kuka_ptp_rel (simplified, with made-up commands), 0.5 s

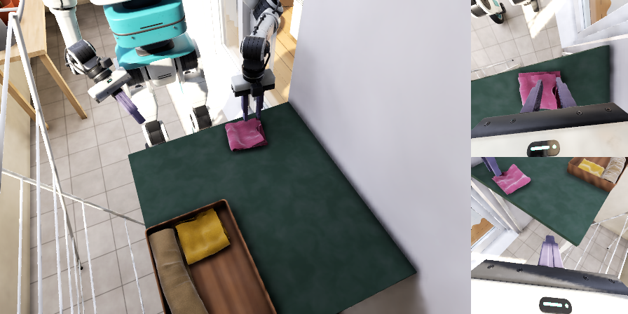R joints -6 11 -7 137 23 -91 -8, 413 -142 71, 54 35 -77, 49 -87 -5, 0. L joints 54 31 -51 83 57 -101 -149, 529 219 49, 2 -2 -100, 10 99 -2, 36. Torso joints 377. Base. Camera 1157 -74 784, -54 19 -82, 38 92 -3

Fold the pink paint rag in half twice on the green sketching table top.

L: PTP_REL {A1 -1.13, A2 1.53, A3 0.26, A4 0.48, A5 0.82, A6 0.97, A7 -2.13}
L: GRIP(27.9)
